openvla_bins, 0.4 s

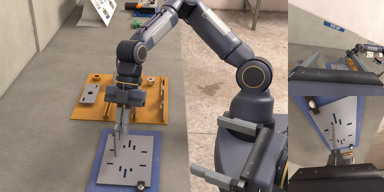R -66 95 993, -14 99 6, 97 15 -21, 6. L 124 90 631, -84 -24 48, 51 -66 56, 110. Base. Camera 736, 2 -84 -54

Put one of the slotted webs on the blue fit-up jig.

128 151 133 129 99 108 0 128 128 128 128 128 128 255 128 128 128
